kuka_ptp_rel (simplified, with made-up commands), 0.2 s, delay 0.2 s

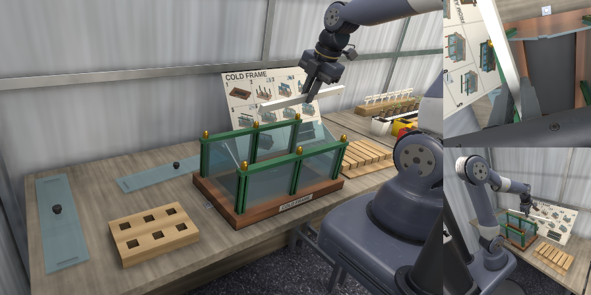R joints 2 3 106 3 56 80, 414 -1 252, 26 3 -97, -96 -12 -26, 11. Torso joints 535. Base. Camera -162 657 504, 74 -49 -46, -52 -85 6

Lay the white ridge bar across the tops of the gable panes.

PTP_REL {A1 -9.47, A2 0.62, A3 0.93, A4 -3.61, A5 -0.73, A6 12.79}
GRIP(0.3)
